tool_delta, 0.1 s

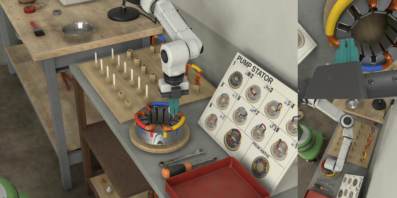R 77 904 1305, 2 100 1, -98 2 -18, 2. Base. Camera 1007, -1 55 84, 100 1 0

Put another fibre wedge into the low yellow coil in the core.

R500500501500500500519 B500500500
